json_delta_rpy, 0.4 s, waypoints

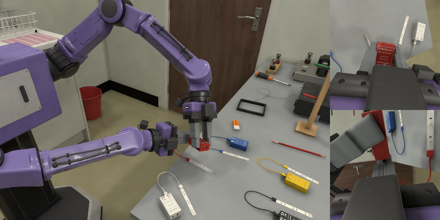R 584 325 85, 46 85 -26, 6 -32 -94, 3. L 638 294 107, 37 -45 -82, -47 -85 26, 34. Camera 840 -197 558, -47 69 -54, 82 57 1

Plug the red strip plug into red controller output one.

{"right": {"position": {"x": 12.4, "y": -7.4, "z": 3.0}, "grip": 0.00}, "left": {"position": {"x": -0.1, "y": 0.0, "z": 0.1}, "rotation": {"roll": 0.1, "pitch": 0.0, "yaw": 0.1}, "grip": 0.00}}
